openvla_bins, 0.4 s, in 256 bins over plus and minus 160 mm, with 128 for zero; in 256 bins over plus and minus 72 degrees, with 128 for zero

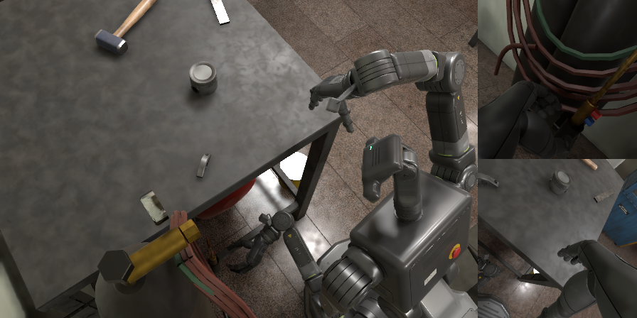R 223 -104 1068, 17 59 79, -64 -54 54, 96, tips 15 -12 123, 21 106 124, 4 106 125, -13 107 122, -28 104 102. L -29 338 1520, -88 20 43, 2 -89 46, 44, tips 15 -18 124, 21 -76 125, 4 -76 125, -12 -77 122, -28 -79 109. Camera 2019, -1 -44 -90

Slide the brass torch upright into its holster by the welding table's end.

128 128 128 128 128 128 255 128 128 128 128 128 128 128 128 128 128 128 128 128 128 128 167 121 117 128 134 139 117 128 128 128 128 128 128 128 128 128 128 128 128 128 128 128
